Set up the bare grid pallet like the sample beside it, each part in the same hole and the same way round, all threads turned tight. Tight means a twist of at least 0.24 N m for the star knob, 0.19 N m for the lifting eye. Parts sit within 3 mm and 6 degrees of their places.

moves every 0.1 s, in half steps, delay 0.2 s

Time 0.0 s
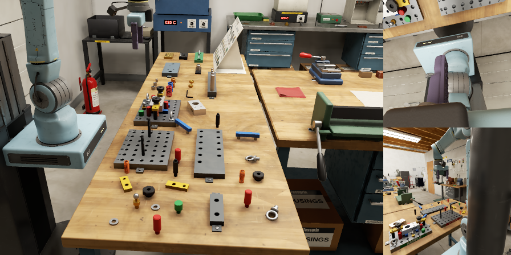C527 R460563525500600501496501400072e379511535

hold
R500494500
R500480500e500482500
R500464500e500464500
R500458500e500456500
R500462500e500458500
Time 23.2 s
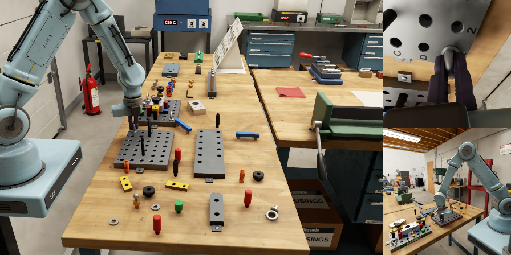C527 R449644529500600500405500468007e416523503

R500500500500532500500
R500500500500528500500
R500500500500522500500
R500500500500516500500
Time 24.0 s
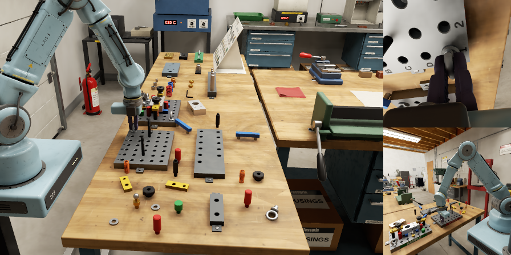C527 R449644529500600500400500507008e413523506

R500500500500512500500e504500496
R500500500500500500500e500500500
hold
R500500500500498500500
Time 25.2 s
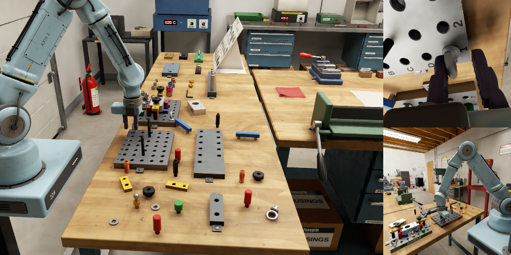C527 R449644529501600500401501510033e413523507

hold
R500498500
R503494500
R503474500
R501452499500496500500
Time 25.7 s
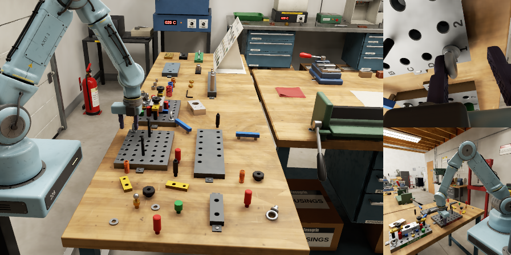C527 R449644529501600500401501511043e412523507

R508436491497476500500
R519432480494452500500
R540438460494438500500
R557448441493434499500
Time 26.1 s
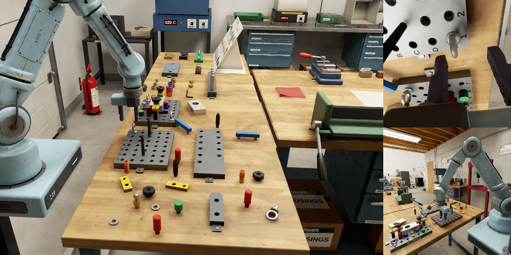C527 R451631527501600498400501492043e407517499

R570460428493438499500
R575470422494442497500
R578480420494448497500
R579486421494452497500
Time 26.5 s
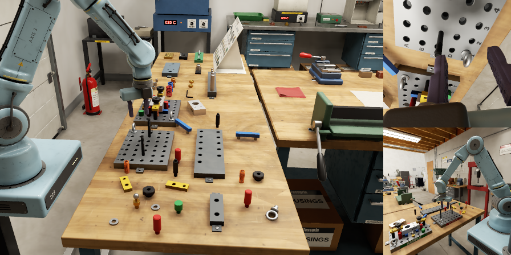C527 R465622512504600495415501448043e411514488

R578490422497454497500
R579492418497456497500
R579496418497460497500
R581498419497460497500
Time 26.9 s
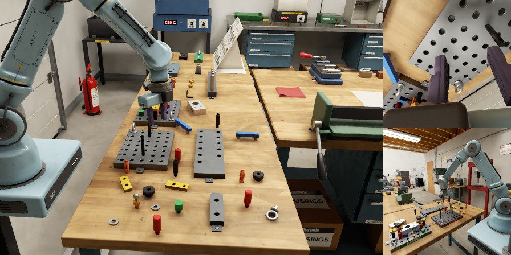C527 R480619497507600494435500424043e417515481

R581502419498460496500
R579504421497460494500
R579506421497460494500
R578508422498460496500
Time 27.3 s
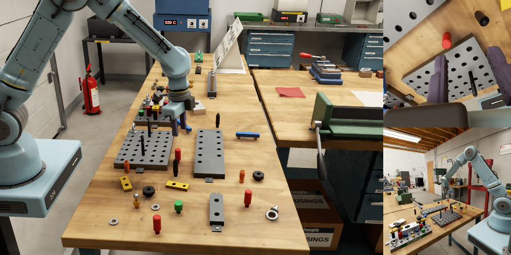C527 R500619477512599495464500407043e430520468

R579512418500460497500
R579514421500460497500
R578516422500460494500
R577518424500460494500
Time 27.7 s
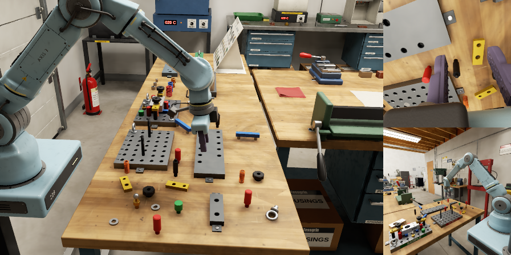C527 R515621462514599499489500401043e438526459

R577524424500456494500
R577528424501454496500
R575532425503452494500
R574536430503448494500
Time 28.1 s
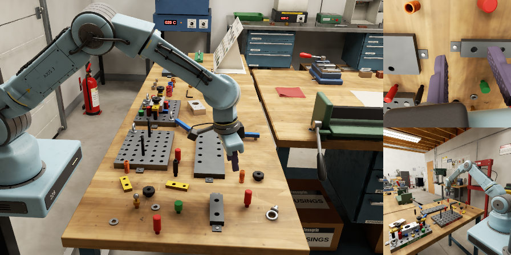C527 R532625445518598504522500402043e448537445

R566544438503444494500
R556548449503444494500
R543550460503446494500
R530556474504444496500
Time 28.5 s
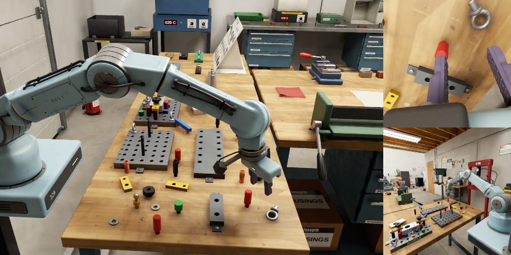C527 R547634430518597513557500418043e458558431

R516550485503452497500
R507526496501476499500
hold
hold
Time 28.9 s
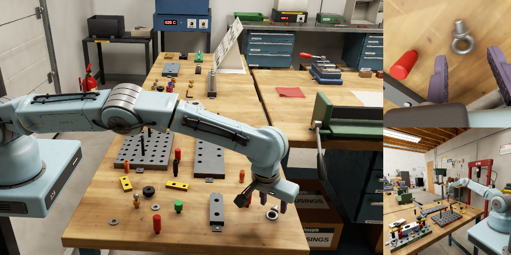C527 R552644425514597521582500443043e465579426

R500500500
R501500501500498500500
R506502505
R509508508
R506512505
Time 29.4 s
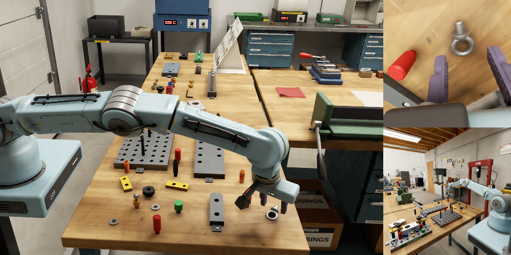C527 R553644425514597521583500444043e466581426

R501518501
R501528499
R501532499
R500526500
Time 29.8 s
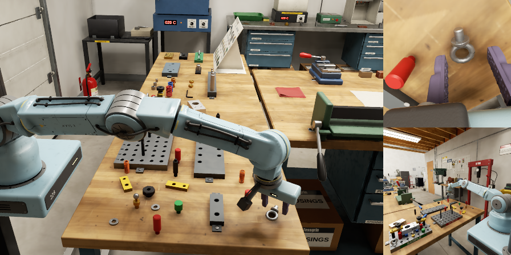C527 R554646426514597521583500445043e467584427

R500516500
hold
hold
hold
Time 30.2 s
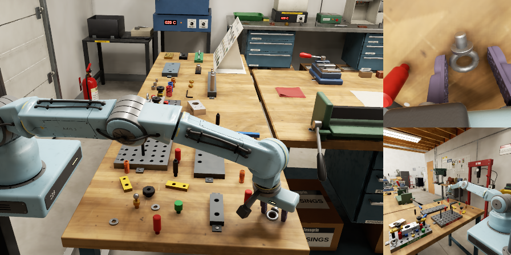C527 R554652426514597522583500445043e467587427

hold
R500500500500500500487
hold
hold
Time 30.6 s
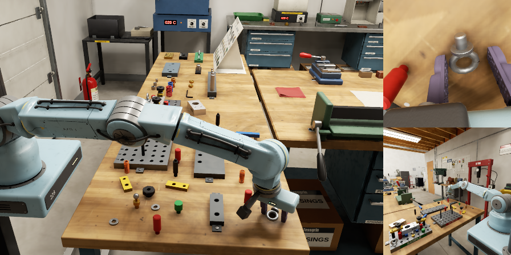C527 R554652426514597522583500445040e467587427

hold
R500490500
R500466500500500500496
R499440499500506500500
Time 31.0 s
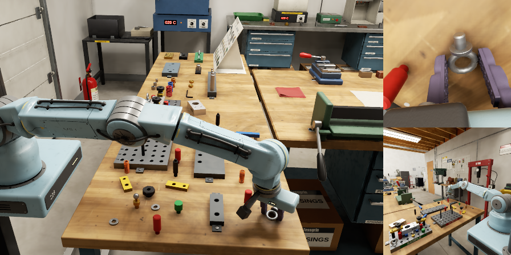C527 R554652426514597522583500445033e467587427

R496426502499520501500
R486436509497532503500
R472454521494540503500
R461466527496544504500
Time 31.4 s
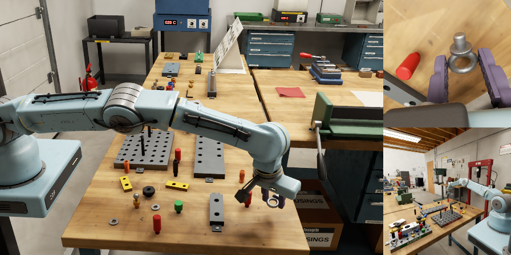C527 R553639426516597519577500436033e466579428

R450470533496546504500
R438472543496548504500
R425472551497548506500
R417474557499548507500e451410544
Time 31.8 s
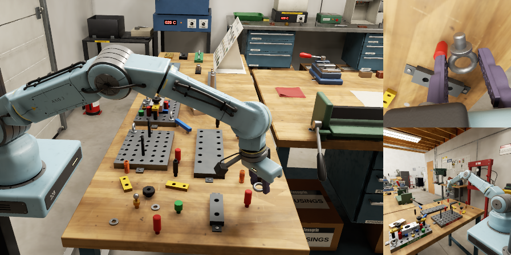C527 R544632433518598511552500415033e459558431

R413476558499546507500
R413480561497544506500
R413482564499542507500
R413484564500540506500
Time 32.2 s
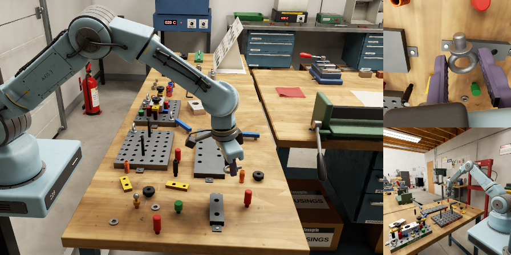C527 R526627445516599503519500402033e448538440

R412486562500540506500
R413488564500540506500
R412490565502542507500
R412492565502544507500
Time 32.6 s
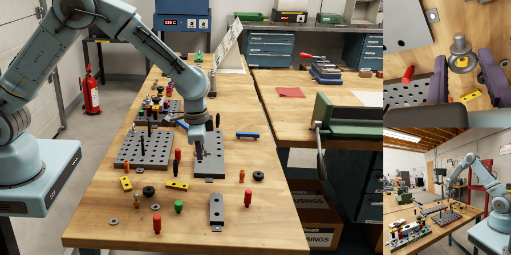C527 R507623458513599499489500401033e437525453

R412494565502544507500
R412498565502546507500
R413502564504550507500
R416508564504558507500
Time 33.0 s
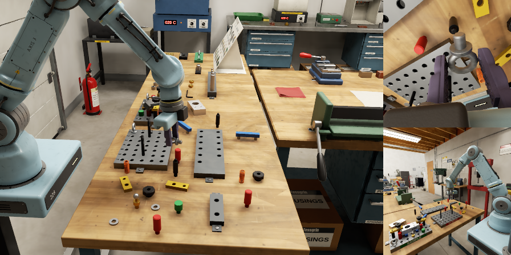C527 R488622472508600497457500410033e426517464

R425516556504564507500
R445522541507564507500
R467524524506556505500
R486516512503532503500
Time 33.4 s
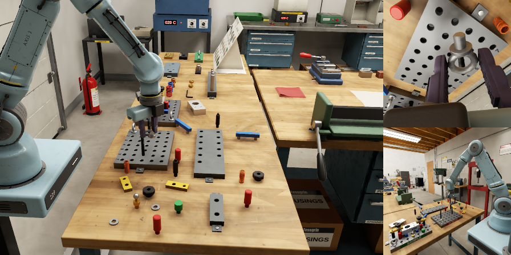C527 R471624485502600498422500437033e417513473

hold
R500500500
hold
R500502500
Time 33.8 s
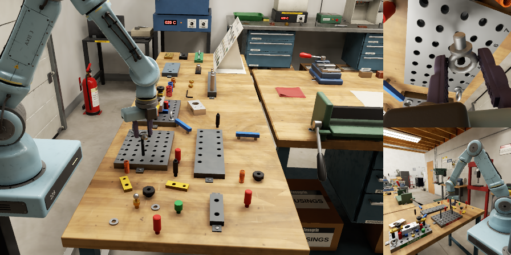C527 R468627487500600500411500454033e417513476

R503510500
R503520500494498497500
R503522500483500492500
R500520500474500487500
R500518500471500484500
